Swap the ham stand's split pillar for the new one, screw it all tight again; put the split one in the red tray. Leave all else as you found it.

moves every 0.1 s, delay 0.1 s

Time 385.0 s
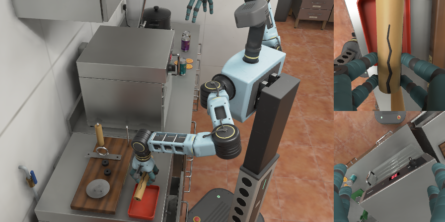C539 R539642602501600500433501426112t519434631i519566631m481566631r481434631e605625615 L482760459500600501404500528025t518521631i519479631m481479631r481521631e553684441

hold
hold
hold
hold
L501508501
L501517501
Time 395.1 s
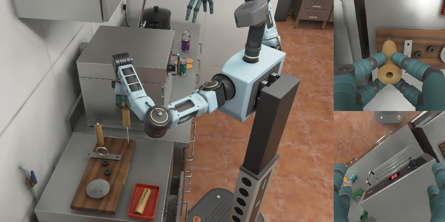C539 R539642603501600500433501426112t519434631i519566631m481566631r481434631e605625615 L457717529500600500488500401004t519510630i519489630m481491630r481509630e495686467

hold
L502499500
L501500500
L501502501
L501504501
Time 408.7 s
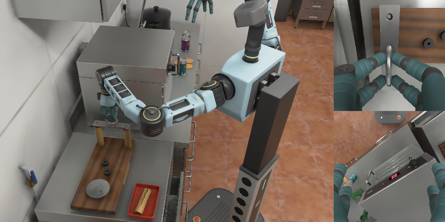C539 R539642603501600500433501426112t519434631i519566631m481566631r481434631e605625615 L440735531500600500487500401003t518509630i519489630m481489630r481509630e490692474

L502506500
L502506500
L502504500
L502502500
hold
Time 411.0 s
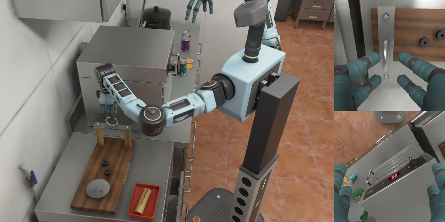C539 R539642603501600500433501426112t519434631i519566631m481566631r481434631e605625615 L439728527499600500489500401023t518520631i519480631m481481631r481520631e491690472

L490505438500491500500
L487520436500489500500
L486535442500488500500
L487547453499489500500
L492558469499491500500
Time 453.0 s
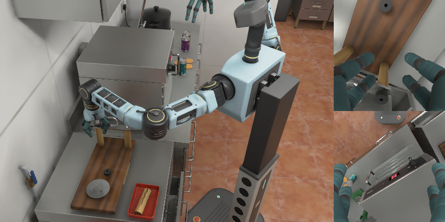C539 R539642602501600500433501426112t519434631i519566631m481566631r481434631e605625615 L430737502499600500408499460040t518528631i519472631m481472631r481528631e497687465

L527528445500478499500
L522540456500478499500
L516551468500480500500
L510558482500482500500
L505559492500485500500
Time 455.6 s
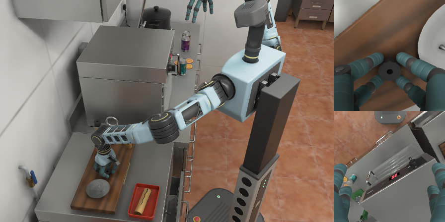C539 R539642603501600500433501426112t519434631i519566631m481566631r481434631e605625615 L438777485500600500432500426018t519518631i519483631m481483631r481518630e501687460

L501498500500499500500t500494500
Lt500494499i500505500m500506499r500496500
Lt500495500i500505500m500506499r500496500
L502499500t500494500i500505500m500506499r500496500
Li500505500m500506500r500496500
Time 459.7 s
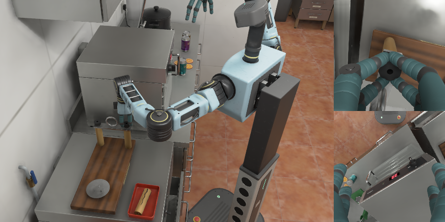C539 R539642603501600500433501426112t519434631i519566631m481566631r481434631e605625615 L457744529500600500511500401000t520505631i519494632m481494631r481509631e497688464

L501501500
hold
hold
L501501500500509500500
L501501499500520500500
L501501499500539500500
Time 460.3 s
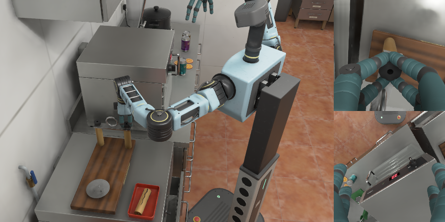C539 R539642603501600500433501426112t519434631i519566631m481566631r481434631e605625615 L457745529500600500506500400000t520505631i519494632m481494631r481509631e497688464

L501501499500556500500
L501501499500568500500
L501501499500573501500
L500501500500574501500
L500501500500575500500
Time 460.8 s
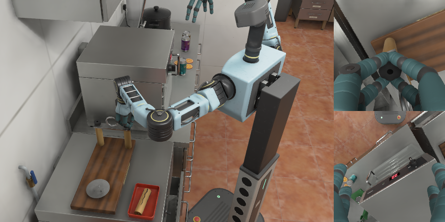C539 R539642603501600500433501426112t519434631i519566631m481566631r481434631e605625615 L457745529500600500433500426000t520505631i519493632m481494631r481509631e498688464

L500501500500575500500
L500501500500575500500
L500501500500575501500
L500501500500575501500
L500501500500575501500
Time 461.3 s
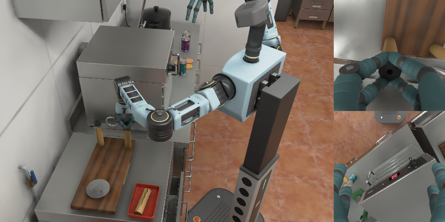C539 R539642603501600500433501426112t519434631i519566631m481566631r481434631e605625615 L457745529500600500402500519000t520505631i519493632m481494631r481509631e498688464

L500501500500575500500
L500501501500575500500
L500500501500575500500
L500500501500575501500
L501500501500575501500
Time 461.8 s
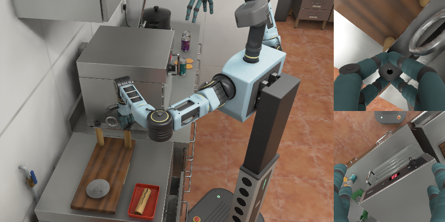C539 R539642602501600500433501426112t519434631i519566631m481566631r481434631e605625615 L457745529500600500466500594000t520505631i519493632m481494631r481509631e497688464

L501500501500575500500
L501500501500576500500
L501500501500576500500
L501500501501575500500
L501500501501575500500
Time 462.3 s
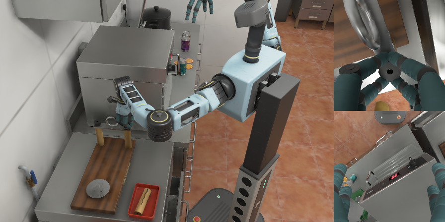C539 R539642603501600500433501426112t519434631i519566631m481566631r481434631e605625615 L457745529500600500564500577000t520505631i519493632m481494631r481509631e498688464

L501500501500575500500
L502500501500575500500
L502500501500575500500
L502500501500575500500
L502500500500571500500
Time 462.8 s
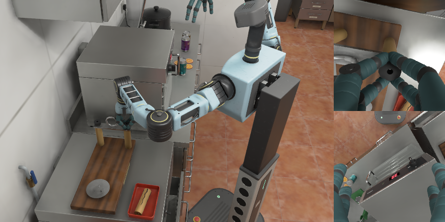C539 R539642603501600500433501426112t519434631i519566631m481566631r481434631e605625615 L457745529500600500599500485000t520505631i519493632m481494631r481509631e498688464

L502500500500552500500
hold
L501500500500512500500
hold
hold
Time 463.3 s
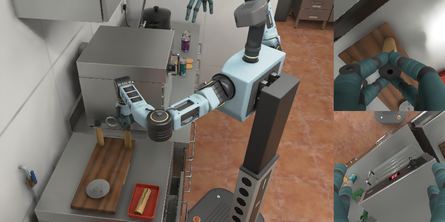C539 R539642603501600500433501426112t519434631i519566631m481566631r481434631e605625615 L457745529500600500575500434000t520505631i519493632m481494631r481509631e498688464

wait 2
L502499500t499493497i500513494m500512494r500488494
L502498500500499500500t499501499i500503497m500503497r500496497
L502494500500497500500t499510500i500493499m500492499r500506499
L502490500500493500500t499513500i500489499m500489500r500509500
L501487500500481501500t499513500i500488499m500487500r500510500
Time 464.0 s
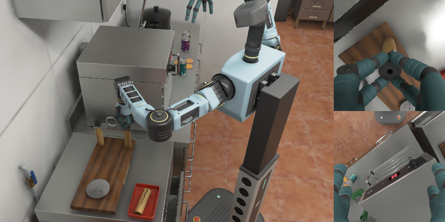C539 R539642603501600500433501426112t519434631i519566631m481566631r481434631e605625615 L457744529500600500577500436008t519512631i519488631m481490631r481513631e498688464

L501487500500467501500t499510500i500490499m500488500r500508500
L502492500500449501500t499503500i500496500m500494500r500503500
L502495500501436500500t500499500i500500501m500499500
L502498500501427500500m500502500r500499500
L502499500501423501500
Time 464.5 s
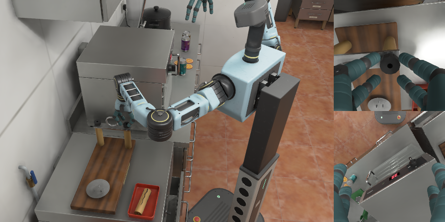C539 R539642603501600500433501426112t519434631i519566631m481566631r481434631e605625615 L457741529499600500600501498022t519519631i519481631m481480631r481519631e498687464

L502499500501422501500i500501500
L502499500501422501500
L502499500502422501500
L502499500502422501500
L502499500502421501500
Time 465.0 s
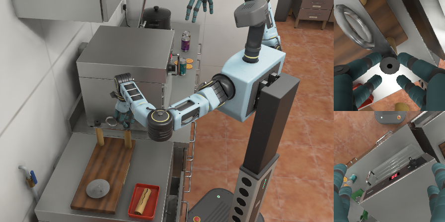C539 R539642603501600500433501426112t519434631i519566631m481566631r481434631e605625615 L457741529498600500548501587020t519518631i519482631m481482631r481519631e498687463

L501499500502421501500
L501499500502421501500
L501499500503422501500
L502499500503422501500
L502499500503422500500
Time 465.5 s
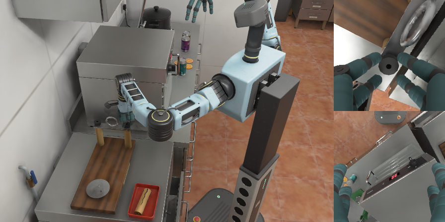C539 R539642603501600500433501426112t519434631i519566631m481566631r481434631e605625615 L457741529496600501445497583020t519518631i519482631m481482631r481519631e499686463

L502499500503421500500
L502499500504421500500
L502499500504422501500
L502499500504422501500
L502499500504422500500
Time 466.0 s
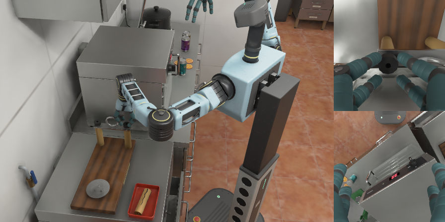C539 R539642603501600500433501426112t519434631i519566631m481566631r481434631e605625615 L457741529495600501401495490020t519518631i519482631m481482631r481519631e499686462

L502499500504421500500
L502499500505421500500
L502500500505423500500
L502504500505429500500
L502508500504438500500
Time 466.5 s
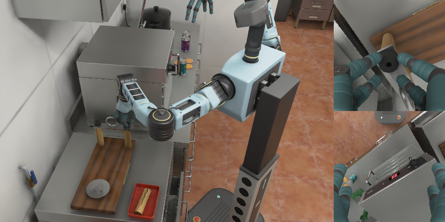C539 R539642603501600500433501426112t519434631i519566631m481566631r481434631e605625615 L457741529494600501461498408020t519518631i519482631m481482631r481519631e499685462

L502510500503454500500
L501511500502469500500
L501507500501483500500
hold
hold
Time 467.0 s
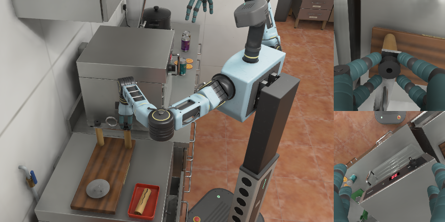C539 R539642603501600500433501426112t519434631i519566631m481566631r481434631e605625615 L457745529493600501505501400020t519518631i519482631m481482631r481519631e499686462

L502500500
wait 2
Lt500496500i500506500m500504500r500495500
L502499500500501501500
L502499500500503501500m500504500
L502499500500507501500t500496500i500506500m500504500r500495500
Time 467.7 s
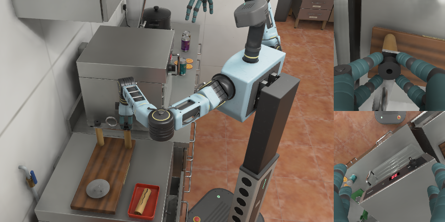C539 R539642603501600500433501426112t519434631i519566631m481566631r481434631e605625615 L457745529493600501505501400014t519515631i519486631m481484631r481515631e499685462

L502499500499518500500t500501500i500506499m500504500r500495500
L502499500498531500500i500506499m500504500
L501500500496548501500i500502499m500499500r500495500
L502500500495562501500t500497499i500505498m500503499r500497498
L502499500495571501500t500493498i500510496m500507497r500492496
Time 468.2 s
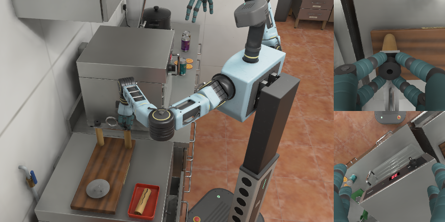C539 R539642603501600500433501426112t519434631i519566631m481566631r481434631e605625615 L457745529493600501468499405011t519516631i519489632m481487631r481510631e499685462

L502499500495576501500t500490497i500515494m500513495r500488494
L501499500495577501500i500514494m500511495
L501499500494578501500
L501499500494577501500t499494498i500513494m500508496
L501499500494578501500r500490495
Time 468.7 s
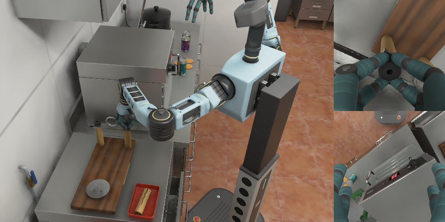C539 R539642603501600500433501426112t519434631i519566631m481566631r481434631e605625615 L457745529493600501402494480002t519510629i519491631m481492629r481508630e499685462

L501499500495578501500
L501499500495578501500
L501498500495578501500
L501498500495577502500
L501498500495577502500
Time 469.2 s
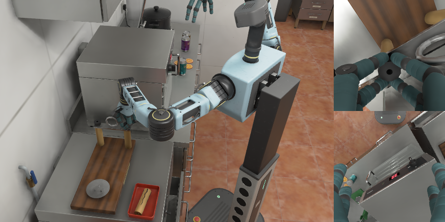C539 R539642603501600500433501426112t519434631i519566631m481566631r481434631e605625615 L457745529494600501437495577002t519509629i519491631m481493629r481507629e499685462

L501498500495578502500
L501498500494578502500
L501499500494578502500
L501499500494578502500
L501498500495578501500
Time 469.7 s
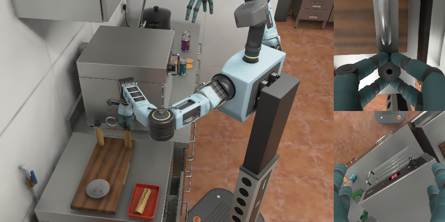C539 R539642603501600500433501426112t519434631i519566631m481566631r481434631e605625615 L457745529493600501538502592001t519509629i519492631m481493629r481507629e499685462

L501498501495578501500
L501498501495577501500
L501498501495577502500
L501498501495578502500
L501498501495578501500
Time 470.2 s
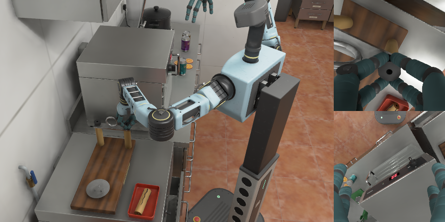C539 R539642602501600500433501426112t519434631i519566631m481566631r481434631e605625615 L457745529493600501599507510001t519509629i519492631m481493629r481507629e499685462

L502498501495574501500
L502498501496554501500
hold
hold
L502498500
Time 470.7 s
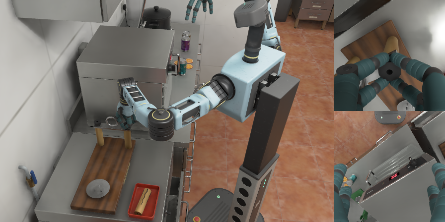C539 R539642603501600500433501426112t519434631i519566631m481566631r481434631e605625615 L457745529493600501577506437000t519509629i519492631m481493629r481508629e499685462

hold
hold
Lt500497499i500510495m500507498r500492497
L502496500t500502500i500502498m500499500r500499499
L502493500500498500500t499508502i500493500m500492502r500507501
L502489500500494500500t499509502i500490501m500489502r500510502
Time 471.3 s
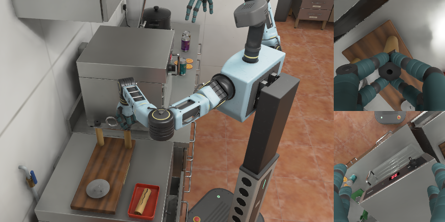C539 R539642603501600500433501426112t519434631i519566631m481566631r481434631e605625615 L457745529493600501577506436004t519511629i519491631m481491630r481509630e499685462

L502487500501482500500t499509502i500490501m500489502r500510502
L502488500502468500500t499506501i500492500m500492501r500508501
L502492500503450500500t500502500i500497500m500497500r500503500
L501496500504437500500
L501498500505428499500t500499500i500501500m500501500
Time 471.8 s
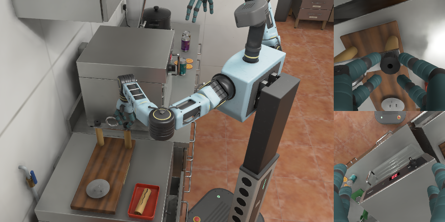C539 R539642603501600500433501426112t519434631i519566631m481566631r481434631e605625615 L457741529493600501597507479022t518519631i519481631m481481631r481519631e499685462

L502499500506424499500t500499500r500499500
L502499500506423499500
L502499500505423500500
L502499500505423500500
L502499500505422500500
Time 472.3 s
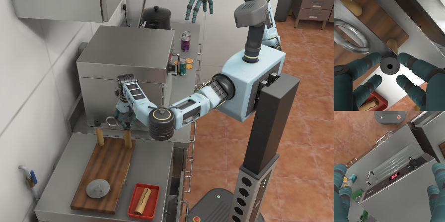C539 R539642603501600500433501426112t519434631i519566631m481566631r481434631e605625615 L457741529493600501558503582021t518518631i519482631m481482631r481518631e499684462

L502499500506422499500
L502499500506422499500
L502499500506423499500
L502499500505423499500
L502499500505423499500
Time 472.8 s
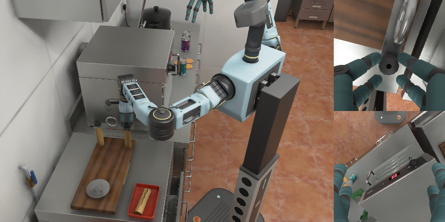C539 R539642603501600500433501426112t519434631i519566631m481566631r481434631e605625615 L457741529493600501465496594021t518518631i519482631m481482631r481518631e500684462

L502500500505423499500
L501500500505422499500
L501499500505422500500
L501499500505422500500
L502499500505423499500
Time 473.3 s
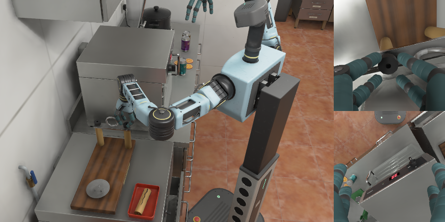C539 R539642603501600500433501426112t519434631i519566631m481566631r481434631e605625615 L457741529493600501400493503021t518518631i519482631m481482631r481518631e499684462

L502499500506423499500
L502499500506423499500
L502499500506422499500
L502500500505424499500
L502503500505430499500
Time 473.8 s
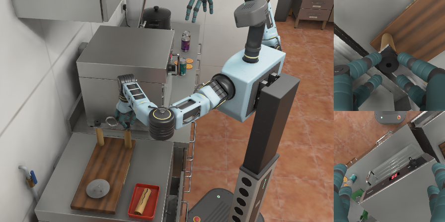C539 R539642603501600500433501426112t519434631i519566631m481566631r481434631e605625615 L457741529493600501441497419021t518518631i519482631m481482631r481518631e499684462

L502507500504439499500
L501509500503454500500
L501510500502469500500
L501507500501483500500
L502504500501492500500
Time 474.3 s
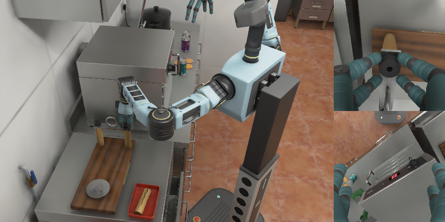C539 R539642603501600500433501426112t519434631i519566631m481566631r481434631e605625615 L457745529493600501500501400021t518518631i519482631m481482631r481518631e499685462

hold
hold
hold
Lt500495500i500505500m500506500r500494500
L502499500500502500500
L502499500499504500500t500495500i500505500r500494500
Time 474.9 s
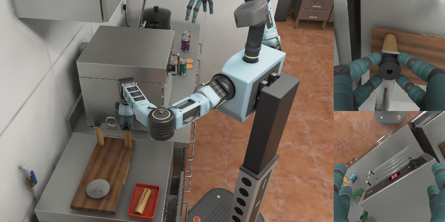C539 R539642603501600500433501426112t519434631i519566631m481566631r481434631e605625615 L457745529493600501502501400017t518516631i519483631m481484631r481516631e499684462

L502499500499508500500t500499500i500505500m500506500r500494500
L501499500498518501500i500505500m500501500r500494500
L501499500498530501500i500505500r500499500
L502499500497548501500t500497499i500502499m500504499r500497499
L502499500496562501500t500494498i500507497m500509497r500493497
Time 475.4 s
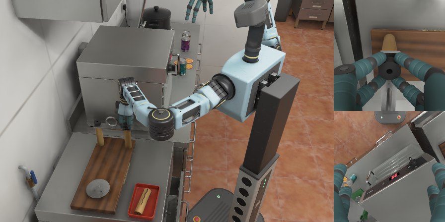C539 R539642603501600500433501426112t519434631i519566631m481566631r481434631e605625615 L457745529493600501479499402010t518515631i519488632m481487632r481511632e499684462

L502499500495572501500t500491497i500511495m500513495r500487494
L501499500494576501500t500491497i500513494m500513494r500485493
L502499500494578501500i500513494
L502499500494578501500t500493497
L502499499494578501500
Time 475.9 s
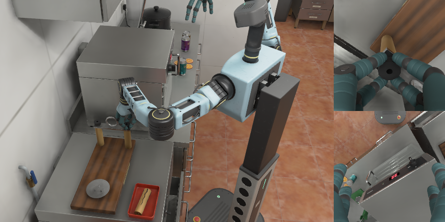C539 R539642603501600500433501426112t519434631i519566631m481566631r481434631e605625615 L457745529493600501407494465006t519511631i519489631m481491630r481509631e499685462

L502498499494578501500r500488494
L501498499494578501500
L501498499495578501500
L501498499495578501500m500508497r500490495
L501498499495578501500
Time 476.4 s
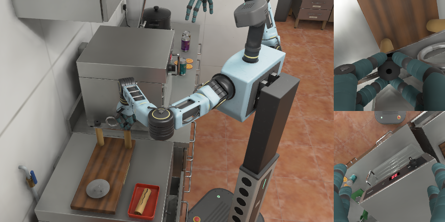C539 R539642603501600500433501426112t519434631i519566631m481566631r481434631e605625615 L457745529493600501433495574006t519511630i519489631m481493630r481507630e499684462

L501498499494578501500
L501498499494578502500
L501498499494578502500
L501498499495578502500
L500498500495578501500
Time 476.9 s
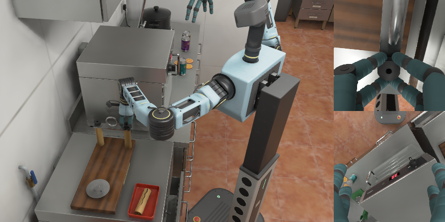C539 R539642603501600500433501426112t519434631i519566631m481566631r481434631e605625615 L457745529493600501523501597006t519511630i519489631m481493630r481507630e499684462

L500498500495578501500
L500498500495578501500
L500498500495578502500i501514493r501491497
L500498500495578502500
L500498501495578502500
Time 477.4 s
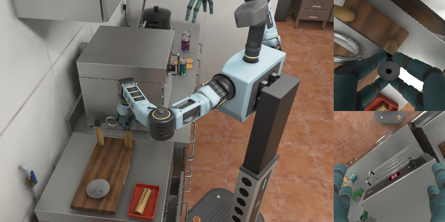C539 R539642602501600500433501426112t519434631i519566631m481566631r481434631e605625615 L457745529493600501597506525005t519511630i519489631m481493630r481507630e499684462

L501498501494578501500
L501498501495574501500
L501498501496554501500
L501498501498531501500i500512495m500510495r500489495
hold
